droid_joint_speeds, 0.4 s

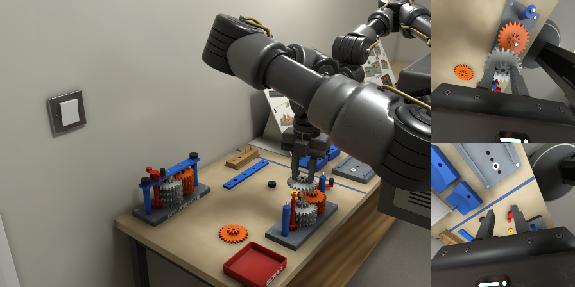R joints 108 41 -117 133 -70 0 109, 397 -268 933, 0 0 -100, -94 34 0, 35. L joints 105 -2 -105 118 -69 6 130, 373 0 946, 1 0 -100, -98 -18 0, 30. Torso joints 732. Base. Camera -69 867 1487, 58 -69 -42, -77 -64 -2

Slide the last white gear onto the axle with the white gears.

[0.00, -0.01, 0.00, 0.00, 0.00, 0.00, 0.01, 0.68, 0.02, -0.02, -0.03, 0.02, 0.03, 0.00, 0.01, 1.00, 0.001, 0.000, 0.000, 0.000]
